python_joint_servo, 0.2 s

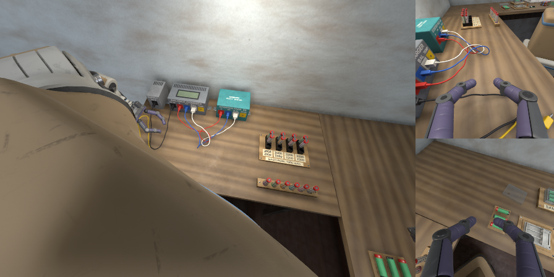R joints 27 46 -61 118 54 -96 131, 424 -377 1018, 52 -37 -77, -58 -82 0, 31, tips 0 -24 146, 0 24 146. L joints -6 70 -43 50 -38 69 91, 198 500 909, 39 -74 -55, -88 -47 0, 31, tips 0 24 146, 0 -24 147. Torso joints 659. Base. Head 45 60. Camera 60 49 1512, 35 36 -86, 71 -70 0
right.servo_j([0.467, 0.806, -1.071, 2.067, 0.941, -1.678, 2.295])
right.gripper.move(0.031)
right.move_thumb(0.000, -0.024, 0.146)
right.move_index(0.000, 0.024, 0.146)
left.servo_j([-0.105, 1.228, -0.755, 0.868, -0.655, 1.197, 1.589])
left.gripper.move(0.031)
left.move_thumb(0.000, 0.024, 0.146)
left.move_index(0.000, -0.024, 0.147)
torso.move(0.659)
base.move(0.000, 0.000, 0.000)
head.move(0.791, 1.040)

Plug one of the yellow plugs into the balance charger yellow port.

right.move_thumb(0.000, -0.023, 0.146)
left.servo_j([0.224, 1.258, -1.283, 0.833, -0.533, 1.295, 1.569])
left.gripper.move(0.032)
left.move_thumb(0.000, 0.025, 0.146)
left.move_index(0.000, -0.023, 0.147)
